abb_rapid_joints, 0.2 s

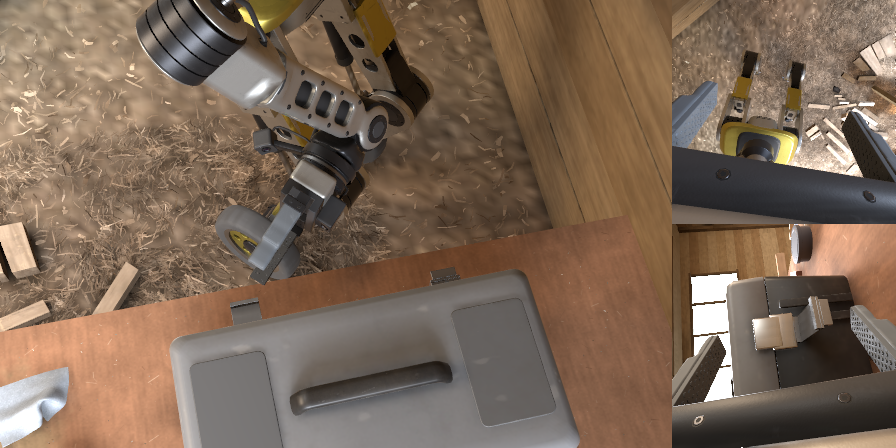R joints -30 134 -4 135 -125 109 58, 289 -516 120, 2 -99 -17, -18 16 -97, 110. L joints 146 7 -102 72 144 -104 66, 341 -7 344, 0 0 -100, 0 -100 0, 110. Torso joints 387. Camera 590 -836 1139, -23 37 -90, 84 55 1
T_ROB_R: MoveAbsJ [-30.2,134.1,-4.1,135.3,-124.8,109.0,58.2], vmax, fine, tool0;
T_ROB_R: g_MoveTo 109.9;
T_ROB_L: MoveAbsJ [146.3,7.1,-101.8,72.0,144.4,-104.1,65.9], vmax, fine, tool0;
T_ROB_L: g_MoveTo 110.0;
Set_torso [387.1];

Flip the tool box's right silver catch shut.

T_ROB_R: MoveAbsJ [-28.9,133.0,-8.3,131.3,-128.3,105.1,55.3], vmax, fine, tool0;
